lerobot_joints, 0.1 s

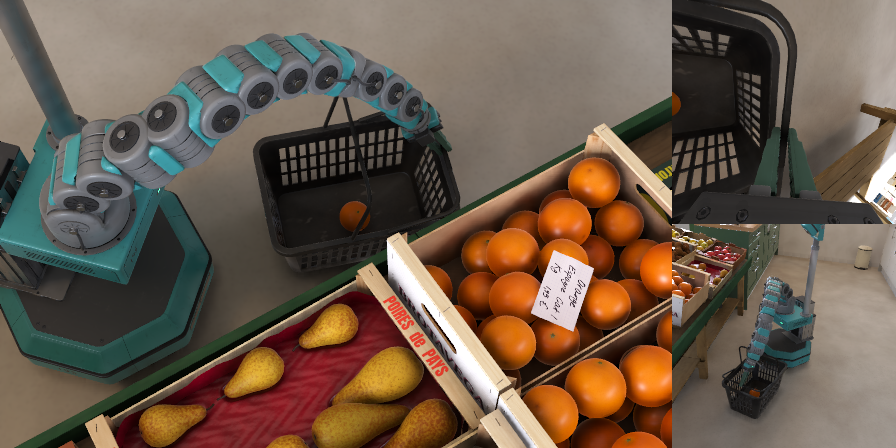R joints -16 22 -19 16 -13 7 131, 683 424 285, 49 14 -86, 77 40 50, 10. Torso joints 190. Camera 673 -607 2066, -9 40 -91, 97 26 2
{"j1.pos": -15.7, "j2.pos": 22.3, "j3.pos": -19.3, "j4.pos": 16.2, "j5.pos": -13.4, "j6.pos": 6.7, "j7.pos": 131.2, "grip.pos": 13, "t1.pos": 190.5}

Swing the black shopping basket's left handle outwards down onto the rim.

{"j1.pos": -13.8, "j2.pos": 23.2, "j3.pos": -19.9, "j4.pos": 15.9, "j5.pos": -15.4, "j6.pos": 5.7, "j7.pos": 132.3, "grip.pos": 11, "t1.pos": 190.6}
